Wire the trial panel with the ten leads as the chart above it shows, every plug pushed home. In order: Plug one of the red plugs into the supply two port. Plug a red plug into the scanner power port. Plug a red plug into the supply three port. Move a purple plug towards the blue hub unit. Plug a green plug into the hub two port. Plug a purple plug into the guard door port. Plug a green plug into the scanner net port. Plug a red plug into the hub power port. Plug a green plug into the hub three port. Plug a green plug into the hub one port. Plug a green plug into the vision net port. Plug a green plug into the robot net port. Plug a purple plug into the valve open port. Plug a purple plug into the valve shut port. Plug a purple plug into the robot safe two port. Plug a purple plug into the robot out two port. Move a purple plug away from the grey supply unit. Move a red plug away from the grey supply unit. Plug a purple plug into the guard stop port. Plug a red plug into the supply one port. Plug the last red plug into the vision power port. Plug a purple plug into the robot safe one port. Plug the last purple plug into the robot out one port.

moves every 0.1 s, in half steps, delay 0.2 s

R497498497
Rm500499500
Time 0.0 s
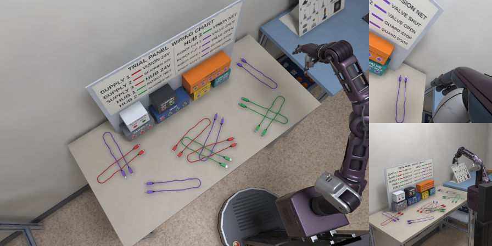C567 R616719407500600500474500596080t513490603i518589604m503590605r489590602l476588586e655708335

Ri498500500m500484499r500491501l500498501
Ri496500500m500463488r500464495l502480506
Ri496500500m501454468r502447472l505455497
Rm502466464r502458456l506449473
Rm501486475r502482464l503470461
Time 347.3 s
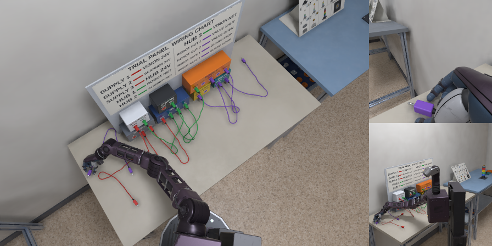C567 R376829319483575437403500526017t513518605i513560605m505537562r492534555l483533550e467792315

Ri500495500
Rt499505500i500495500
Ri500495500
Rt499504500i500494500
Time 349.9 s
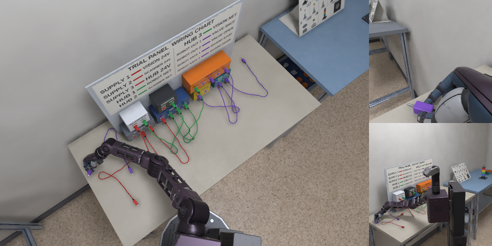C567 R376826319483575437403500526003t513527604i513549606m505537555r491535549l482534545e468791316

R526414494480498508500t501509497i502491496m500501499
R536408492470496510500r500501499l500501499
R541406490464494513500t501511497i502489496
R543404489461492516500t501513496i501488496m500500499e537496522
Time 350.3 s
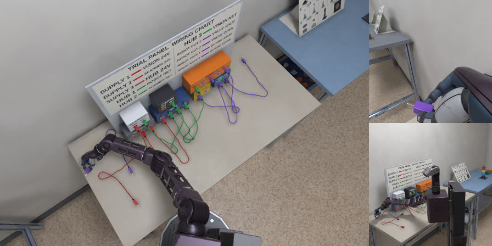C567 R379813318481569430403499526003t513527604i514549605m505538554r491535548l482534544e471790320

R545404488459492517500t502515495i502486495
R549408489460494514500t502516495i503484494
R557412487462494513500t502518494i503482493
R573420488463494511500
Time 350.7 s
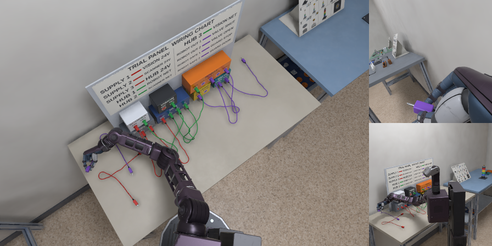C567 R388791316478544413403495522003t513528604i514549605m505538553r491536547l481535543e481790325

R585428487465494510500
R594432487464494508500
R599434488464494508500
R601436487466492507500
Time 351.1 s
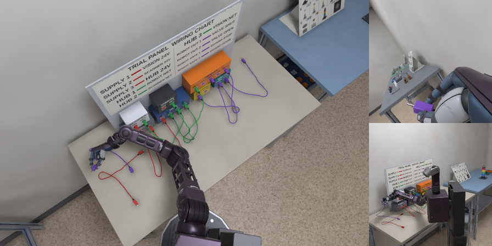C567 R402778314479524405402494520003t514528604i513549606m505538553r491536547l481535543e490791327

R601436487467492509500
R601436487467494509500
R599434490468498507500
R597430493470504506500
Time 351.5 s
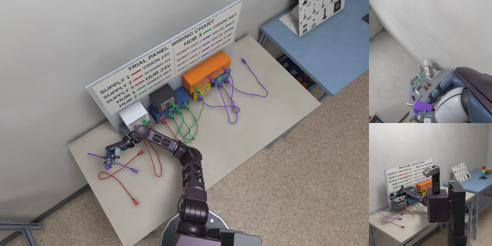C567 R421764312482501402402493518003t513528604i513549606m505538553r491536547l481535543e505795326

R592426497474514506500
R588420503478524505500
R584416509482532503500
R583412512481536501500
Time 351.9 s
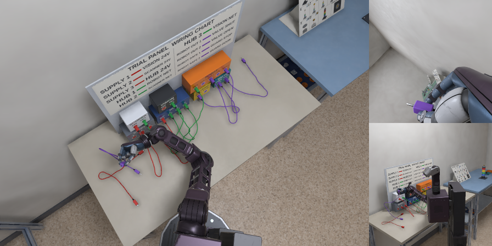C567 R439750311476483404403494525003t514528604i513549606m505538553r491536547l481535543e519799322

R581412512481538501500
R578414511484538502500
R573420509486534502500e566470486
R557436507488528503500
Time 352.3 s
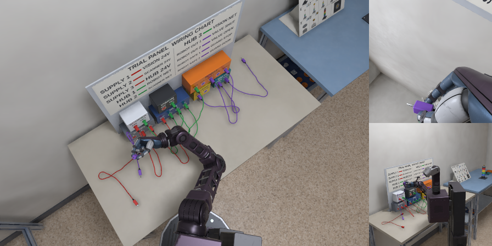C567 R457731314452471417414498551003t514528604i513549606m505538553r491536547l481535543e536796318

R538456502490518502500
R518478501
R504492500498502501500t502512496i502487495
Rt501507498i501492497
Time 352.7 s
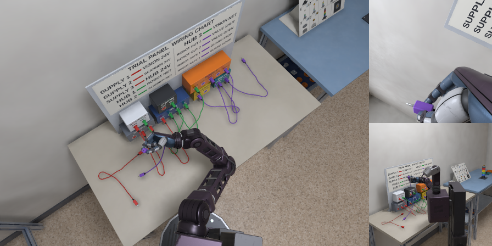C567 R465721316441466427422501563003t514528604i513549606m505538553r491536547l481535543e544792316

hold
hold
hold
R497500497
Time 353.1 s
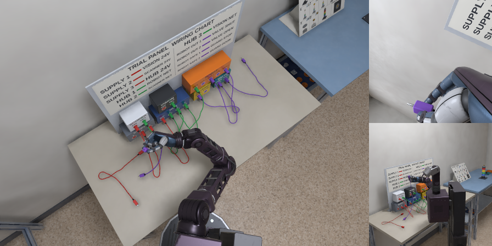C567 R465721316441466427422501563003t514527605i513549605m505538553r491536547l481535543e544792316

R495500498
hold
R495500498
hold
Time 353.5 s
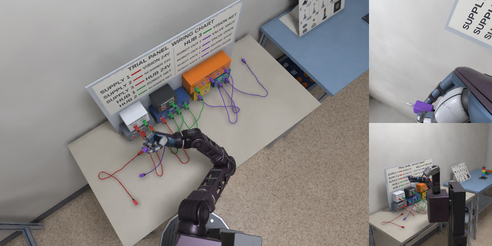C567 R465721316441466427422501563004t514527605i513549605m505538553r491536547l481535543e544792316

hold
hold
hold
hold
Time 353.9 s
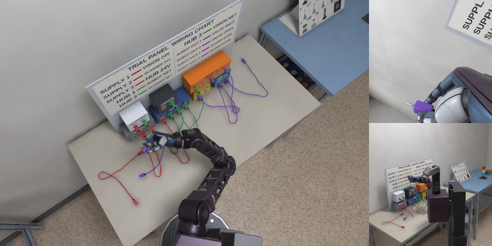C567 R465721316441466427422501563004t514527605i513549605m505538553r491536547l481535543e544792316

hold
hold
R498490490498496501500
R498476479496490500500t501509497i501491497
R496456463492480501500
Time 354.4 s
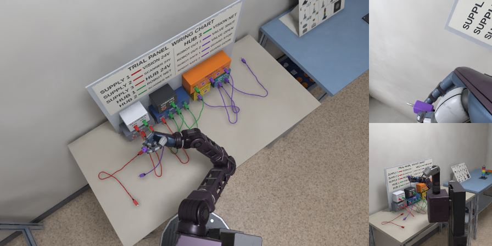C567 R465721316441466427422501563004t514527605i513549605m505538553r491536547l481535543e544792316

R496440452488470503500
R494428444485464506500t501510497i502489496
R495422439484462504500t501512496i502487495
R498424442484464504500t502514495i503485494
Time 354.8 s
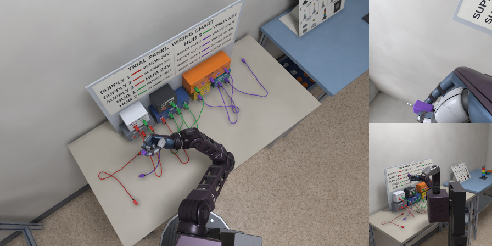C567 R465712309453460421413504550003t514527604i513549605m505538553r491536547l481535543e540785324

R503428449486470503500t502517494i503484493
R521442476489486505500t502518493i503482492
R540458508491504506500t501516494i502484493
R560478540496522506500t501510497i500490496e529514482
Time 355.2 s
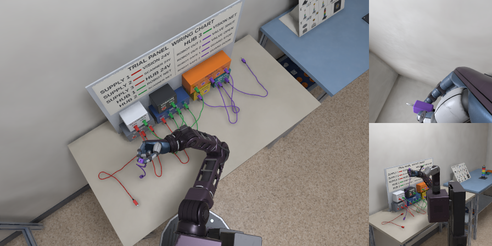C567 R466697299472451417405505529003t514528604i514549605m505538553r491536547l481535543e534776331

R572486559498534505500t502508498
R577490568499540503500i501491497
R578492570499542503500t502511497i501489496
R576492569499540503500t502514495i502487495
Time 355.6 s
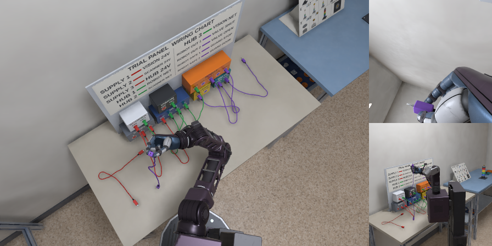C567 R478693308461448424410503544003t514527604i514549605m505538553r491536547l481535543e540779327

R576492569500540504500t502516494i503485494
R575492567500540504500t502518494i503483493
R575492567500542504500t502519493i503481492e530502479
R572492566497540503500t502520492i504480491
